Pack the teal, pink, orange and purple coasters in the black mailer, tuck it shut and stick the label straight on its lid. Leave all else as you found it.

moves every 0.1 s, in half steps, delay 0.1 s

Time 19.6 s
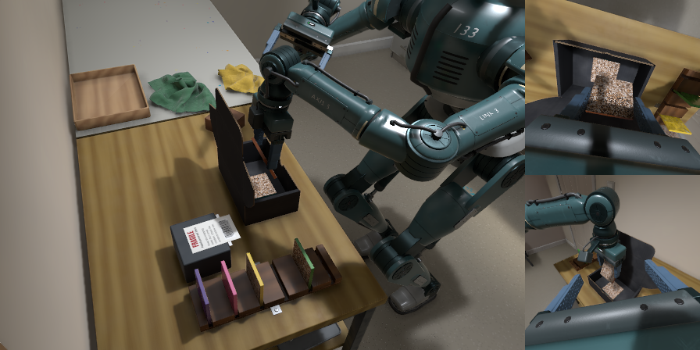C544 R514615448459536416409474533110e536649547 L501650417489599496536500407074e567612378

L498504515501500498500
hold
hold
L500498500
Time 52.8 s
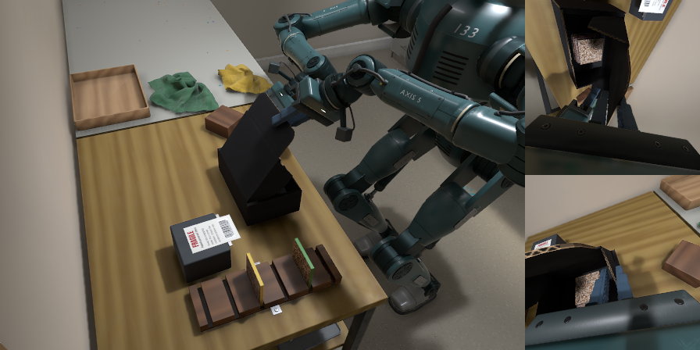C544 R493656444425560473470505595014e521632532 L508633421431568522428437471017e592589350

L500502500500500500495
L500502500500500500497
L500502500500500500497
hold
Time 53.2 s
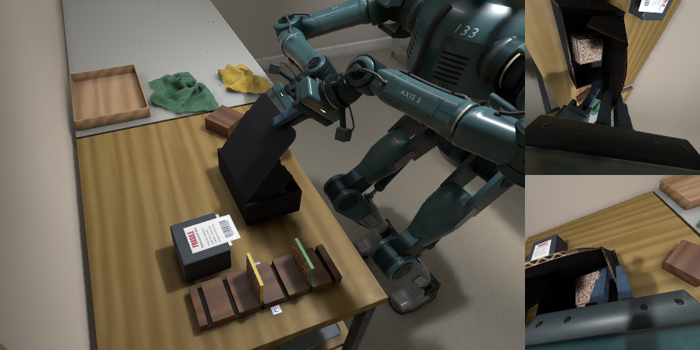C544 R493656444425560474471505595014e521632532 L508633421430568522428436471006e592589350

L502502501500500500497
hold
hold
R511490505 L500502500501500498504
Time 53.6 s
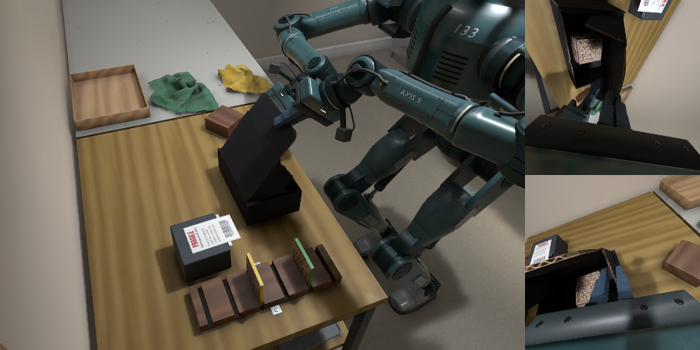C544 R493656444425560473471505595014e521632532 L508632421430568522429436471002e592590350

R525478508500500500540e491478504
R538470514500498500540e484456507
R543466514499496497540e482444506
R541462513500492488540e486442512 L503504499497502505500
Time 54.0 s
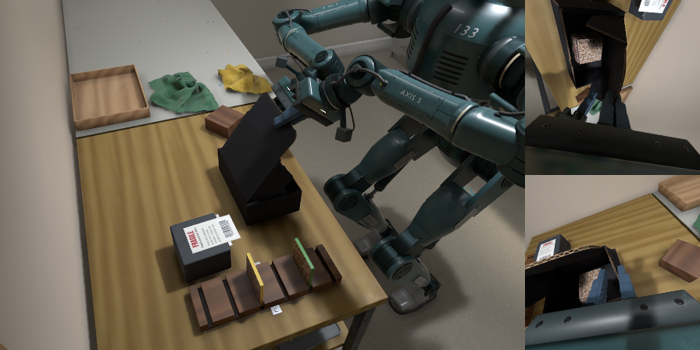C544 R496653445425560473470505595020e519627533 L508632421430568522429436471002e592590350

R537456508501486479540e491452518 L504506500493502515500
R531448503501480475540 L506508501491502523500
R524442498501476472540 L506510501488502528500
R512438491501476472535 L503510502486502531500
